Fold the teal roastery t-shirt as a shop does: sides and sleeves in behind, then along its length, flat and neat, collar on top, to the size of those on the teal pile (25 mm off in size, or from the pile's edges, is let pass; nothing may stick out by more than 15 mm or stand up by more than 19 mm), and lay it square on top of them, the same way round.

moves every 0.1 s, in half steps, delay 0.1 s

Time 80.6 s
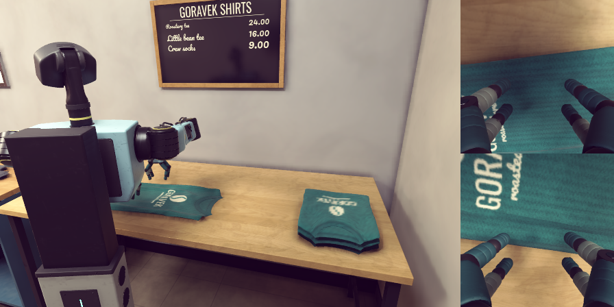C520 R402654586500600500401500511065t518459631i519541631m481541631r481459631e454579533 L380654538500600500405500532065t519541631i519460631m481459631r481541631e308612512

R482510495502520501500 L534512480500486500500
R487506495500514500500 L524508486500490500500
R493504496500510500500 L516504488
hold
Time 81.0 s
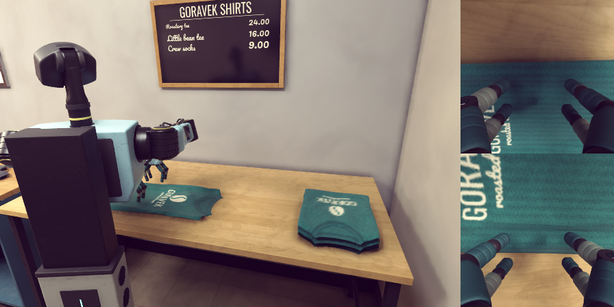C520 R399656586500600500402500522065t518459631i519541631m481541631r481459631e451581533 L385656535499600500403499524065t519541631i519460631m481459631r481541631e314615512

hold
hold
hold
L500500500500498500500
hold
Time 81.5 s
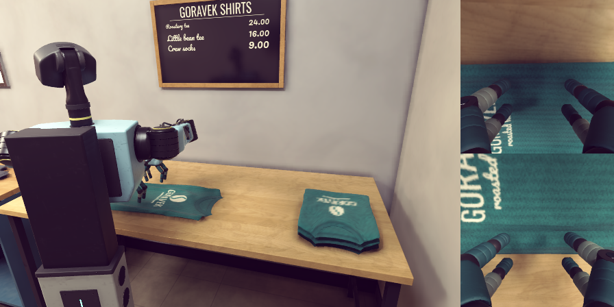C520 R398656585500600500403500524065t518459631i519541631m481541631r481459631e451581533 L386656534500600500403500524065t519541631i519460631m481459631r481541631e315615512

hold
R498500499
hold
L499498497
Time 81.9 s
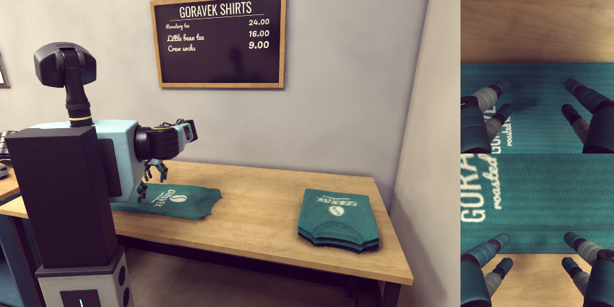C520 R398656586500600500403500524065t518459631i519541631m481541631r481459631e451581533 L386656535500600500403500523065t519541631i519460631m481459631r481541631e315615512

R501498498
hold
L501500498
R499502497e493496501 L501504498
R499508497 L499512497
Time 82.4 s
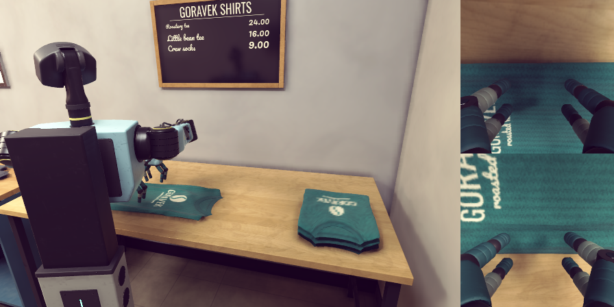C520 R398656586500600500403500524065t518459631i519541631m481541631r481459631e451581533 L386656535500600500403500523065t519541631i519460631m481459631r481541631e315615512

R499516497 L499520497
R500522496 L499526497
R500526496 L499530497499502497500
R500526496 L499530497
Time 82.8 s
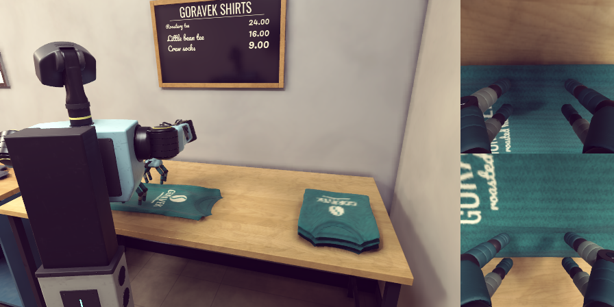C520 R398659586500600500403500524065t518459631i519541631m481541631r481459631e450582533 L386660535499600500403499523065t519541631i519460631m481459631r481541631e314616511

R501520498 L498526499
R501516498 L498520499
hold
hold
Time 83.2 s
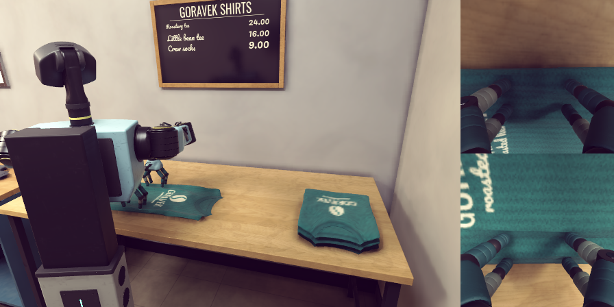C520 R398663585500600500403500524065t518459631i519541631m481541631r481459631e449584533 L386664535500600500403501524065t519541631i519460631m481459631r481541631e314617510

hold
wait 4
R499500497 L501502498
R499502497 L501504498
R499504497 L499506497
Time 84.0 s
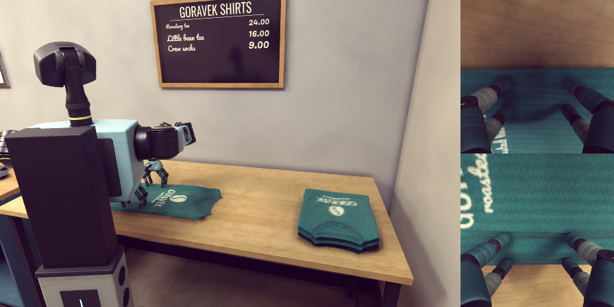C520 R398663585500600500403500524065t518459631i519541631m481541631r481459631e449584533 L386665535501600500403501524065t519541631i519460631m481459631r481541631e314617510

R502506497 L499508497
R502506497 L499508497
R501506498 L501508498
R499506497 L501508498i500499500
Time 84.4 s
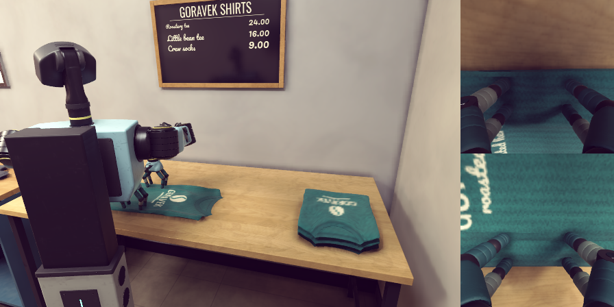C520 R398665585500600500403500524065t518459631i519541631m481541631r481459631e449585533 L386666534501600500403501524065t519541631i519460631m481459631r481541631e314617509

R499506497 L499508497
R499506497 L499508497
R501506498 L499508497
R501506498
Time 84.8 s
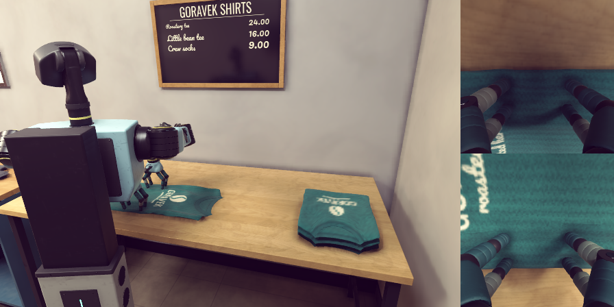C520 R398666585500600500403500524065t518459631i519541631m481541631r481459631e448586533 L386667534501600500403501524065t519541631i519459631m481459631r481541631e314618509

R501506498
R499506497
R499506497
L498504499
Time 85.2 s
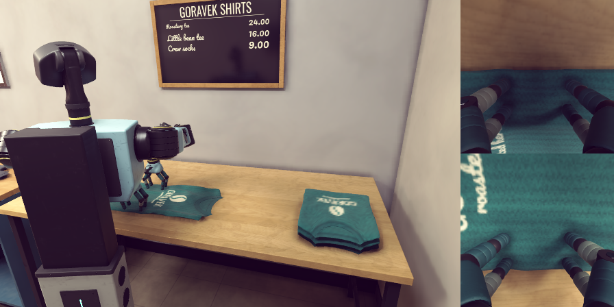C520 R398667585500600500403500524065t518459631i519541631m481541631r481459631e448586533 L386667534500600500403500524065t519541631i519459631m481459631r481541631e314618509

R501504498 Li500498500
Rt501500500i500501500 L498506499
Lm500499500
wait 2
Rt500499501
Rt500504500i500495500m500495500r500506500 L501506498t500496500i500505500m500506500r500494500
R504504497t500510499i500486499m500486499r500514499 L504506497t500490499i500516499m500516499r500484499
Rt500519497i500473495m500473495r500527495 Lt500480497i500530494m500530494r500470494
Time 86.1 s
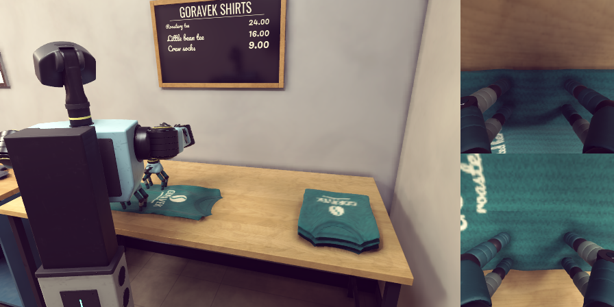C520 R398667585500600500403500523062t519461631i519539631m481540631r481460631e448586533 L386667534500600500403500524063t519539631i519460631m481461631r481540631e314618509

R506504497t500528493i500459487m500459487r500541487 L504506497t500471493i500541486m500541486r500459486
R506504497t500523494i500468489m500468489r500532489 L505504498t500477494i500531489m500531489r500468489
R506502497t500512498i500486496m500486496r500514496 L506502497t500488498i500513497m500513497r500487497
R505500496t500502501i500498501m500496500r500505500 Lt500498501i500501502m500505500r500495500
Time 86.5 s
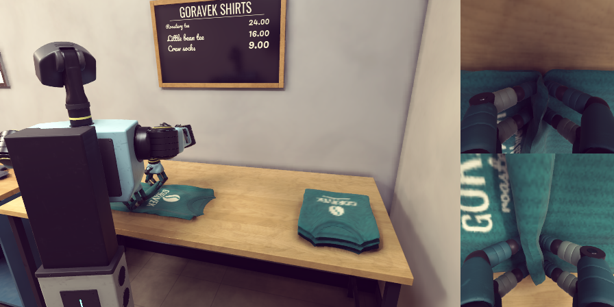C520 R399667585500600500403500524005t519486626i519507624m481510625r481489625e448587532 L387667534500600500403501524004t519514626i519494623m481490625r481511625e314618509

R506500497t500494503i500508504m500506503r500496503 L505502496t500506503i500491505m500495503r500505503
R506500497t500487503i500517505m500515504r500486504 L506502497t500513503i500481505m500485504r500515504
R506500497t500485503i500520505m500518504r500482504 L508504498t500515503i500479505m500481504r500518504
R506502497t499489503i500516504m500515504 L506504497i500483503
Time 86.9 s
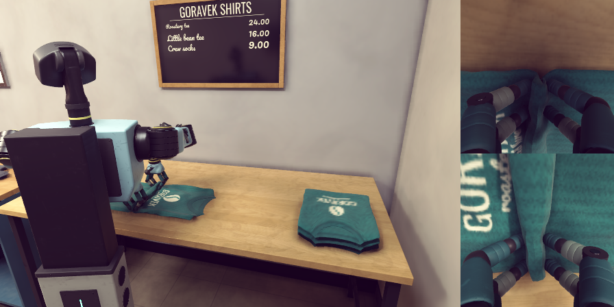C520 R400667585500600500403500524023t519478629i519517629m481518629r481482629e449586532 L388667534501600500403501524022t519521629i519483629m481482629r481518629e315618509

R506504497t499493502i500512502m500511502r500489502 L504504497t500508502i500487502m500488502r500512502
R505504498t500499501i500502501m500502501r500498501 L504506497t500502501i500497501m500498501r500503501
R505506498t500507498i500489498m500489498r500511498 Lt500494499i500510498m500511498r500491498
R505506498t500517495i500474492m500474492r500526492 L505508498t500484496i500526493m500526493r500476493
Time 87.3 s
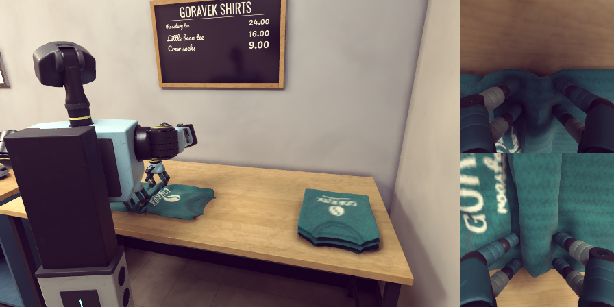C520 R401667585500600500403500524039t518472631i519527631m481528631r481472631e451586532 L389667534501600500403501524040t518529631i519472631m481472631r481527631e316618510

R508506498t500526490i500462482m500462482r500538482 Lt500474491i500537483m500537483r500463483
Rt500526489i500463478m500464479r500537479 L505504498t500474488i500537479m500537478r500463479
R506500497t500516494i500478488m500475487r500525487 L505502496t500484493i500522488m500524486r500475486
R506502497t500511497i500484493m500481492r500519492 L505502496t500489497i500515494m500518492r500481492
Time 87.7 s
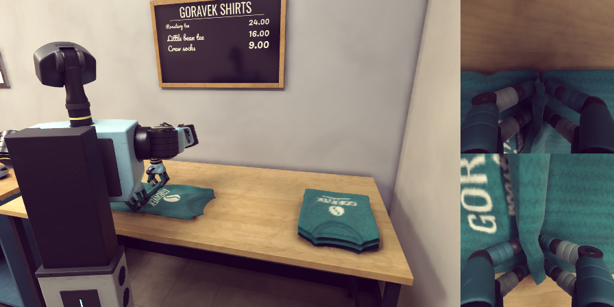C520 R402667585500600500403500524003t519487627i519507625m481510626r481490626e451586532 L389668534500600500403501524003t518513627i519494625m481491626r481510626e317618510

R507502495t500509497i500486494m500483493r500517493 L506506497t500491498i500512495m500514494r500484494
R507504495t500512496i500482491m500479490r500521490 L506506497t500486495i500519490m500522489r500477489
R509504496t500511496i500483492m500480491r500520491 L509506496t500487495i500518491m500520490r500479489
R508506498t500518491i500473483m500470482r500529482 Lt500481491i500526484m500528482r500471482
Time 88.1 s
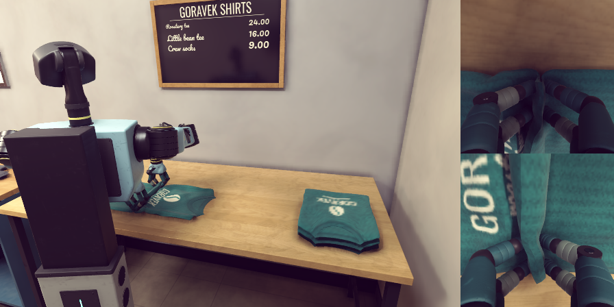C520 R402667584500600500403500524004t519488628i519508627m481511628r481490628e452586532 L390667534501600500403501524003t518513628i519493626m481491627r481510628e317618510

R508506498t500519491r500530482 L509506496m500528482
R508506498t500521489i500470480m500467478r500532478 Lt500478489i500528481m500531479r500468479
R509506496i500470479m500467477r500533477 L506506497i500528480r500468478
R511506497i500469479m500466477 L506506497r500467478
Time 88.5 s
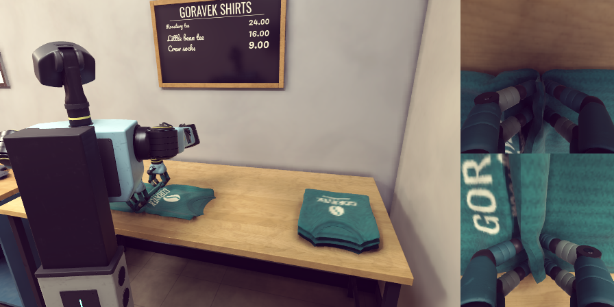C520 R403667584500600500403500524003t519489628i519507627m481510628r481490628e453586532 L391667533501600500403501524002t518513628i519494627m481492628r481510628e318618510

R511504497 L508506498t500478488m500531478
L508506498
R506506497t500521488
hold
